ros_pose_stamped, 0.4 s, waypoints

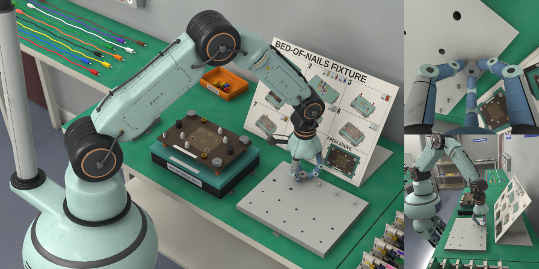R 463 -270 834, 0 0 -100, 100 2 0, 25, tips 0 -20 146, 18 10 147, -18 10 147. Base. Camera -673 -949 2081, 56 52 -64, 65 -76 -5
pose: {position: {x: 0.4631, y: -0.2697, z: 0.8343}, orientation: {x: 0.700, y: 0.714, z: 0.001, w: 0.001}}
gripper: {position: 0.0245}
thumb: {thumb_x: 0.0000, thumb_y: -0.0201, thumb_z: 0.1462}
index: {index_x: 0.0175, index_y: 0.0104, index_z: 0.1468}
middle: {middle_x: -0.0176, middle_y: 0.0101, middle_z: 0.1468}
base: {forward: 0.0000, left: 0.0000, turn_left: 0.000}

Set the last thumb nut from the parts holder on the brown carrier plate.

pose: {position: {x: 0.4632, y: -0.2697, z: 0.8366}, orientation: {x: 0.695, y: 0.719, z: 0.001, w: 0.001}}
gripper: {position: 0.0077}
thumb: {thumb_x: 0.0000, thumb_y: -0.0142, thumb_z: 0.1438}
index: {index_x: 0.0094, index_y: 0.0053, index_z: 0.1430}
middle: {middle_x: -0.0094, middle_y: 0.0049, middle_z: 0.1431}
base: {forward: -0.0002, left: 0.0000, turn_left: 0.000}
